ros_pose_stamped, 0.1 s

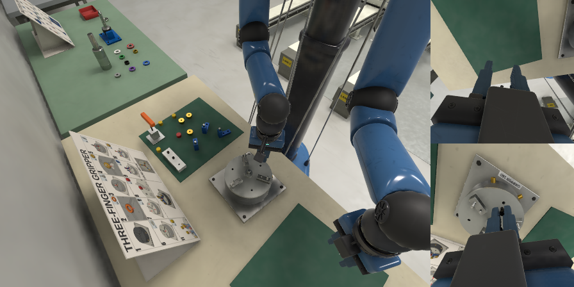R 375 127 134, 0 -1 -100, -57 82 -1, 9. L 489 426 223, 0 0 -100, -48 -88 0, 35. Base. Camera 730 321 763, -37 -44 -82, -72 69 -5
right_pose: {position: {x: 0.3748, y: 0.1273, z: 0.1342}, orientation: {x: 0.300, y: -0.954, z: 0.004, w: 0.002}}
right_gripper: {position: 0.0087}
left_pose: {position: {x: 0.4893, y: 0.4265, z: 0.2229}, orientation: {x: 0.968, y: -0.249, z: 0.001, w: 0.001}}
left_gripper: {position: 0.0345}
base: {forward: 0.0000, left: 0.0000, turn_left: 0.000}

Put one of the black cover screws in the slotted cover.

right_pose: {position: {x: 0.3740, y: 0.1301, z: 0.1229}, orientation: {x: 0.308, y: -0.951, z: 0.002, w: 0.002}}
right_gripper: {position: 0.0061}
left_pose: {position: {x: 0.4896, y: 0.4261, z: 0.2230}, orientation: {x: 0.968, y: -0.249, z: 0.001, w: 0.001}}
base: {forward: 0.0000, left: -0.0001, turn_left: 0.000}
